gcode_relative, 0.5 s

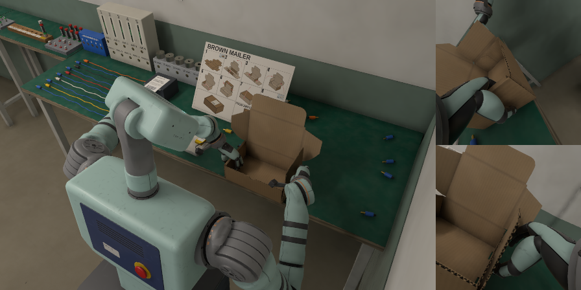R 515 -182 79, 32 34 -88, 95 -7 31, 48, tips 12 7 105, 17 67 105, 3 67 105. L 499 61 18, 1 0 -100, -23 97 0, 4, tips 12 -33 102, 19 -47 103, 4 -51 103. Base. Camera -280 -434 1037, 59 42 -70, 54 -84 -5

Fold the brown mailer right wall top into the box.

T1 G91 G1 X1.0 Y4.6 Z0.2 A-2.5 B-2.6 C1.8 S3.6
T1 M100 (thumb) 2.4 38.9 -7.9
T1 M100 (index) -0.2 -23.9 -4.8
T1 M100 (middle) 0.1 -11.2 -2.8
T2 G91 G1 X0.0 Y0.0 Z0.0 A-0.2 B0.2 C0.1 S0.0
